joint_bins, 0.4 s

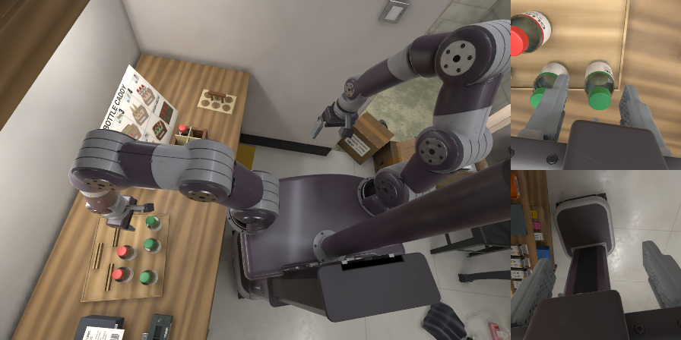R joints -13 7 19 127 0 26 13, 326 -126 334, 0 0 -100, 0 -100 0, 94. L joints 79 40 36 86 1 18 -5, 132 565 156, 1 0 -100, 97 -24 1, 56. Torso joints 878. Base. Camera -103 275 1019, 40 -16 -90, -13 -98 12

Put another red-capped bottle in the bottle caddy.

128 128 128 128 128 128 128 255 165 139 119 112 128 140 91 159 128 128 128 128
